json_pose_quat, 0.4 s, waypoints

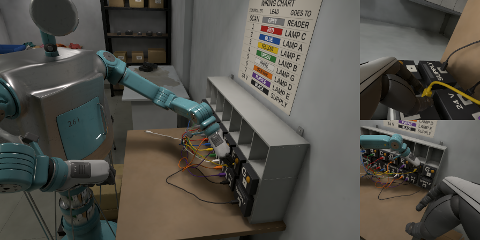R 359 -202 288, -23 46 -86, 83 56 8, 16, tips 16 25 125, 15 69 126, 7 44 74. L 641 176 161, 48 32 -82, -55 83 1, 3, tips 19 -34 124, 16 -59 126, 6 -45 63. Base. Camera 690 -536 692, -31 83 -46, 93 36 3
{"right": {"position": [0.359, -0.202, 0.288], "rotation": [0.214, -0.443, -0.857, -0.156], "gripper": 0.016, "thumb": [0.016, 0.025, 0.125], "index": [0.015, 0.069, 0.126], "middle": [0.007, 0.044, 0.074]}, "left": {"position": [0.641, 0.176, 0.161], "rotation": [0.287, -0.273, 0.914, 0.091], "gripper": 0.003, "thumb": [0.019, -0.034, 0.124], "index": [0.016, -0.059, 0.126], "middle": [0.006, -0.045, 0.063]}, "base": [0.000, 0.000, 0.000]}

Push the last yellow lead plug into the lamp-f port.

{"right": {"thumb": [0.015, 0.025, 0.125], "middle": [0.007, 0.043, 0.074]}, "left": {"position": [0.605, 0.155, 0.188], "rotation": [0.287, -0.274, 0.913, 0.092], "gripper": 0.012, "thumb": [0.018, -0.027, 0.124], "index": [0.016, -0.066, 0.125], "middle": [0.006, -0.045, 0.065]}, "base": [0.000, 0.000, -0.001]}
